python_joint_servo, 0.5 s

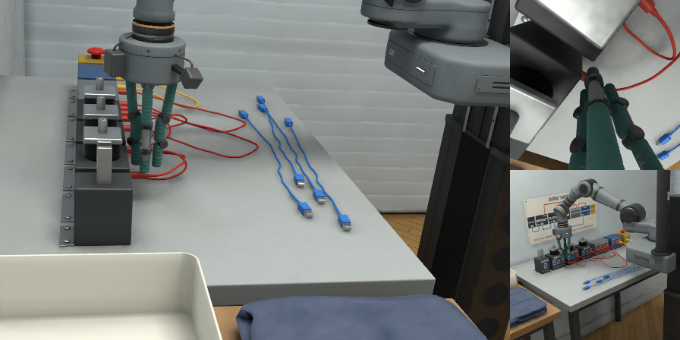R joints -18 1 57 76 -15 55 13, 647 179 70, 1 0 -100, -18 -98 0, 23. Torso joints 791. Base. Camera 751 1243 495, -24 -90 -37, -97 22 10
arm.servo_j([-0.306, 0.011, 0.988, 1.321, -0.263, 0.966, 0.226])
arm.gripper.move(0.023)
torso.move(0.791)
base.move(0.000, 0.000, 0.000)

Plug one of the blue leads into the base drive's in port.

arm.servo_j([-0.304, -0.043, 0.797, 1.619, -0.230, 0.846, 0.042])
